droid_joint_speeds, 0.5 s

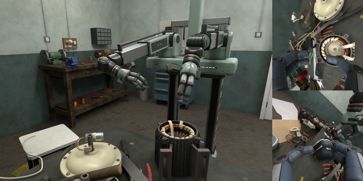R joints 7 79 210 63 -100 -58, 628 -28 258, -14 91 -40, 71 37 60, 18, tips 0 -18 129, 12 17 131, -12 17 131. L joints 1 87 138 1 -52 18, 750 177 257, 58 -1 -81, -77 -34 -55, 40, tips 0 29 130, 12 -28 131, -12 -28 131. Torso joints 692. Camera 1307 350 455, -81 -52 -26, -53 85 -1

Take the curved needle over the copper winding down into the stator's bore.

[0.00, 0.00, 0.000, 0.00, 0.00, 0.00, 0.86, 0.000, 0.000, 0.000, 0.000, 0.000, 0.000, 0.000, 0.000, 0.000, 0.00, 0.04, -0.010, 0.00, -0.04, 0.00, 0.68, 0.000, 0.000, 0.000, 0.000, 0.000, 0.000, 0.000, 0.000, 0.000, 0.000]
